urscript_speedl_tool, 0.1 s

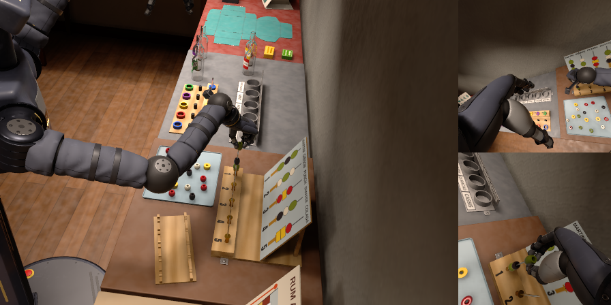R 119 945 1185, 0 100 0, 85 0 53, 11, tips 15 34 124, 23 61 125, 6 59 125, -10 42 56, -22 41 51. L -121 524 1230, 0 100 0, -94 0 -33, 96, tips 15 12 123, 21 -106 124, 4 -106 125, -13 -107 122, -28 -104 102. Base. Camera 1977, 6 64 77, 100 -9 0

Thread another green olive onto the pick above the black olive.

speedl(in_tool([0.000, 0.000, 0.000, 0.00, 0.00, 0.00]), a=5) # right
rq_move(255) # right
set_thumb([0.000, 0.000, 0.000]) # right
set_index([0.000, 0.000, 0.000]) # right
set_middle([0.000, 0.000, 0.000]) # right
set_ring([0.000, 0.000, 0.000]) # right
set_little([0.000, 0.000, 0.000]) # right
speedl(in_tool([0.000, 0.000, 0.000, 0.00, 0.00, 0.00]), a=5) # left
rq_move(0) # left
set_thumb([0.000, 0.000, 0.000]) # left
set_index([0.000, 0.000, 0.000]) # left
set_middle([0.000, 0.000, 0.000]) # left
set_ring([0.000, 0.000, 0.000]) # left
set_little([0.000, 0.000, 0.000]) # left
set_base([0.000, 0.000, 0.00])
